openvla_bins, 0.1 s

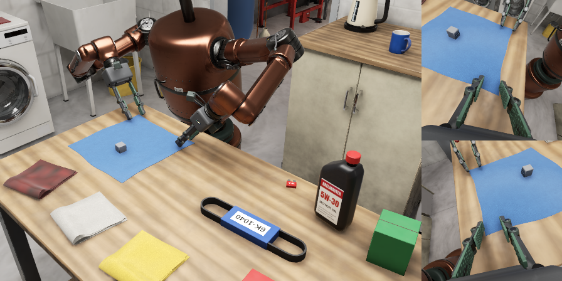R -285 -108 1548, 43 90 0, -75 36 -55, 44. L -82 -9 1385, -49 44 75, 63 -42 66, 44. Camera 762, -1 -85 -53

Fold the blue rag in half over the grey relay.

128 128 128 128 128 128 82 128 128 128 128 128 128 81
